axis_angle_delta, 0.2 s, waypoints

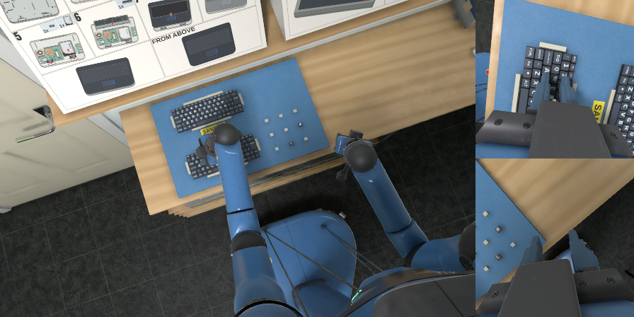R 416 -200 113, 37 -22 -90, -51 -86 0, 45. L 521 250 36, 0 40 -92, 100 1 0, 19. Base. Camera 258 192 1342, 17 -4 -98, -32 -95 -2

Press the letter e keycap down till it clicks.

right position: 0.0 0.0 0.0
left position: 0.0 0.0 0.1; rotation: 0.11 0.49 -0.86 0.4; gripper: 0.0
base: -0.1 0.0 0.0
